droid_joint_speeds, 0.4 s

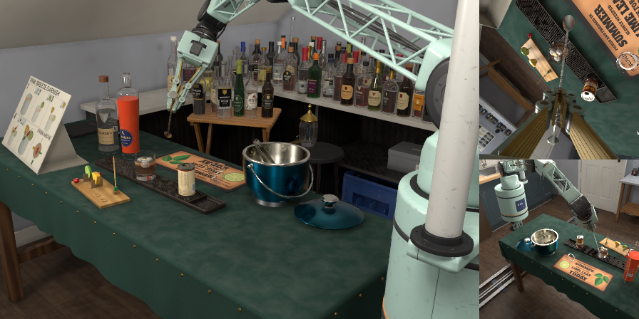R joints 18 71 41 33 87 22, 1033 -133 1032, -8 60 -79, -75 -56 -35, 3. Torso joints 236. Base. Camera -292 931 1470, 65 -68 -35, -72 -70 1

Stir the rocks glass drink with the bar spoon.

[0.02, 0.10, -0.19, 0.42, 0.24, 0.59, 1.00, 0.000, 0.000, 0.000, 0.000]
